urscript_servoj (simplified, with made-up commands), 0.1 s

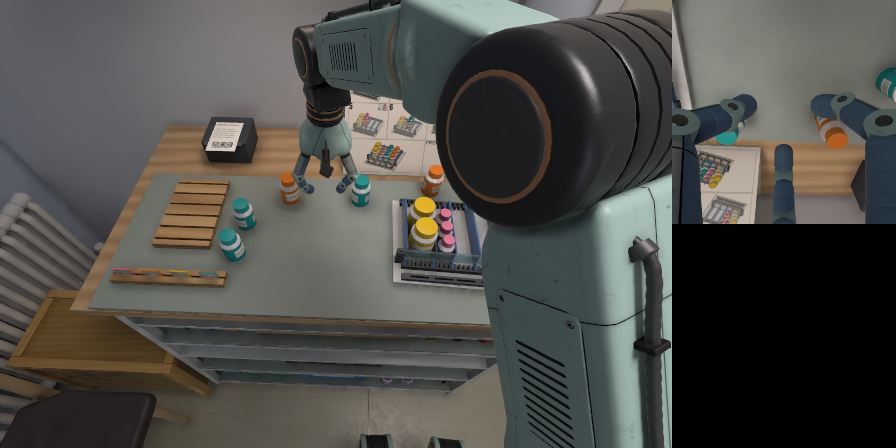R joints -27 29 79 -2 64 -38, 498 258 1032, -1 3 -100, 42 91 2, 51, tips 0 -34 146, 29 17 146, -29 16 146. Torso joints 272. Base. Head 3 54. Camera 46 214 1512, 59 3 -81, 5 -100 0
servoj([-0.4677, 0.5115, 1.3713, -0.0383, 1.1252, -0.6593])
rq_move(164)
set_thumb([0.000, -0.034, 0.146])
set_index([0.029, 0.017, 0.146])
set_middle([-0.029, 0.016, 0.146])
set_torso([0.272])
set_base([0.000, 0.000, 0.0000])
set_head([0.0508, 0.9443])

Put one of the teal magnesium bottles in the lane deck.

servoj([-0.5522, 0.5940, 1.2507, -0.0587, 1.1708, -0.5307])
set_thumb([0.000, -0.033, 0.146])
set_index([0.028, 0.016, 0.146])
